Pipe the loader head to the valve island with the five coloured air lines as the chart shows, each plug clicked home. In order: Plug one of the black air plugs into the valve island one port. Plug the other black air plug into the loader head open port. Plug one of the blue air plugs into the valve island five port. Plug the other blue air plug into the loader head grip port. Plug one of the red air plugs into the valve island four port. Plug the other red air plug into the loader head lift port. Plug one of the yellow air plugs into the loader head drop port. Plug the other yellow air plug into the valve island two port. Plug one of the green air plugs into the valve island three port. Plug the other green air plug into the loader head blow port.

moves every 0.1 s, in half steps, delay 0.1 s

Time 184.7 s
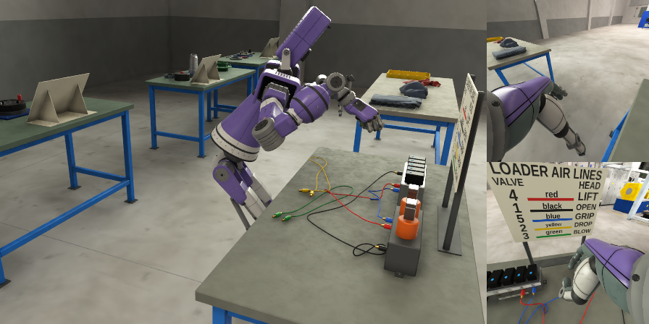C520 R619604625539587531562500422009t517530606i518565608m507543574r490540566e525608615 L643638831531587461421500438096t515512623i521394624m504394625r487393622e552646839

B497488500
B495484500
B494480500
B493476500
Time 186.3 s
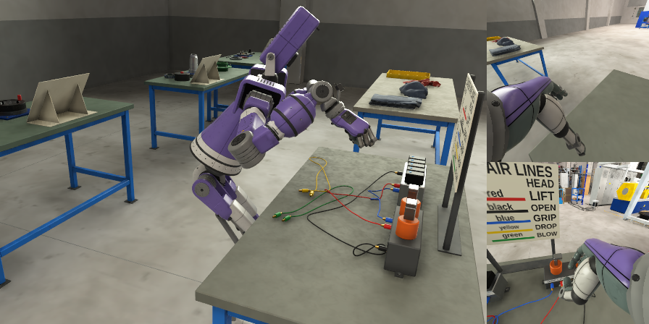C520 R599604576539587531562500421009t517530606i518565608m507543574r490540566e504608566 L624638782531587461421500438096t515512623i521394624m504394625r487393622e532646790

B491469500
B492472500
B493475500
B494479499
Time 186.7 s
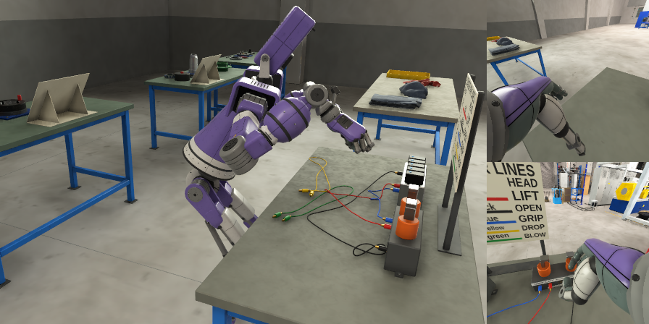C520 R593604564539587531562500421009t517530606i518565608m507543574r490540566e499608554 L619638770531587461421500438096t515512623i521394624m504394625r487393622e527646778

B495483499
B496486500
B498490500
hold
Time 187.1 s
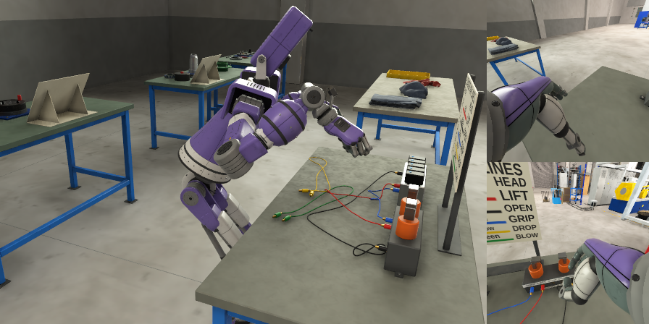C520 R590604557540587531562500421009t517530606i518565608m507543574r490540566e497608548 L616638763531587461421500438096t515512623i521394624m504394625r487393622e525646772

hold
hold
hold
hold
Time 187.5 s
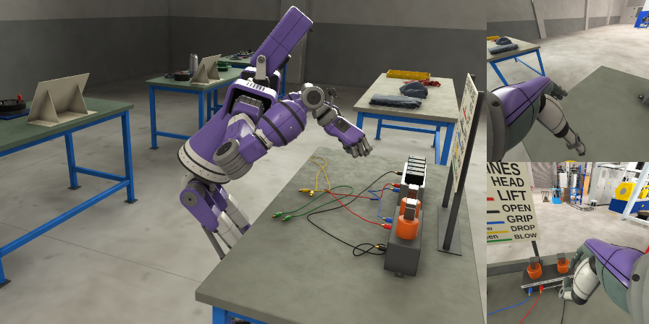C520 R590604557539587531562500421009t517530606i518565608m507543574r490540566e497608548 L616638763531587461421500438096t515512623i521394624m504394625r487393622e525646772

hold
hold
hold
hold
Re510512502
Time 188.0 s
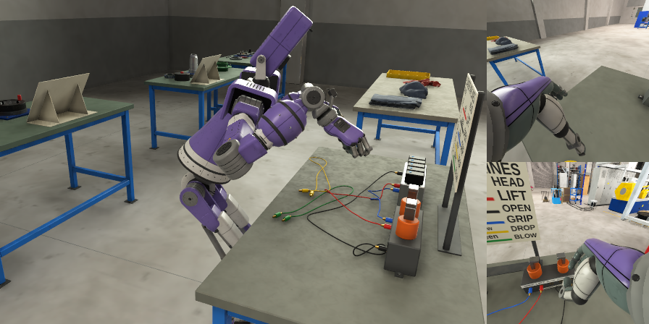C520 R590604557539587531562500421009t517530606i518565608m507543574r490540566e497608548 L616638763531587461421500438096t515512623i521394624m504394625r487393622e525646772

hold
R500502503t500498501i500501500e513518503
R498512517500490500500e511526507
R500522534500480500500
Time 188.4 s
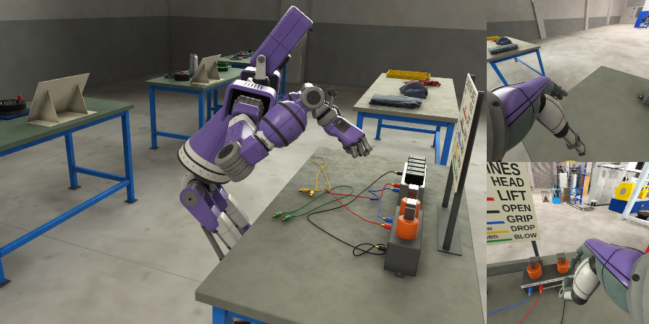C520 R590604557539587531562500422011t517528606i518565608m507543574r490540566e499612549 L616638762530587461421500438096t515512623i521394624m504394625r487393622e525647772

R501532548500472500500
R503540557500466500500
R506540560498464501500
R507540562498462501500
